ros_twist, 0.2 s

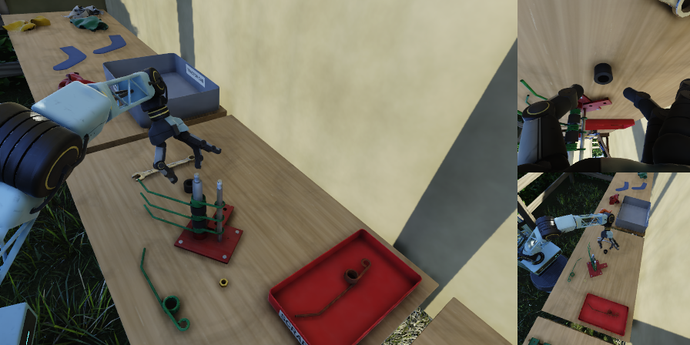R 612 483 77, 28 -39 -88, 88 46 8, 71, tips 0 -48 176, 30 125 157, 0 46 178, -30 121 160. Base. Camera 534 -294 716, 30 71 -64, 94 -33 9

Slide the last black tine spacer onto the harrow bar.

twist: {linear: {x: 0.012, y: -0.014, z: -0.072}, angular: {x: 0.00, y: 0.00, z: 0.00}}
gripper: {position: 0.066}
thumb: {thumb_x: 0.000, thumb_y: 0.019, thumb_z: 0.001}
index: {index_x: 0.000, index_y: 0.000, index_z: 0.000}
middle: {middle_x: 0.000, middle_y: -0.019, middle_z: 0.000}
ring: {ring_x: 0.000, ring_y: 0.000, ring_z: 0.000}
cmd_vel: {linear: {x: 0.000, y: 0.000}, angular: {z: 0.00}}
